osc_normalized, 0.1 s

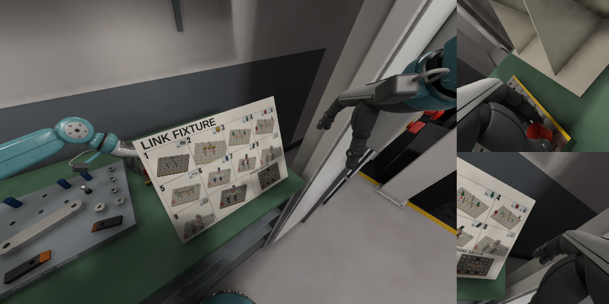R 405 -208 278, 0 0 -100, 100 0 0, 96, tips 15 -12 123, 21 106 124, 4 106 125. L 498 299 52, 1 0 -100, -43 90 -1, 19, tips 15 -28 124, 22 -62 126, 4 -61 126. Base. Camera 162 2 475, 72 2 -69, 3 -100 0

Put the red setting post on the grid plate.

[0.000, 0.000, 0.000, 0.000, 0.000, 0.000, -1.00, 0.000, 0.000, 0.000, 0.000, 0.000, 0.000, 0.000, 0.000, 0.000, 0.000, -0.001, -0.032, 0.000, 0.000, 0.000, 0.92, 0.000, 0.000, 0.000, 0.000, 0.000, 0.000, 0.000, 0.000, 0.000, 0.000, 0.000, 0.000]
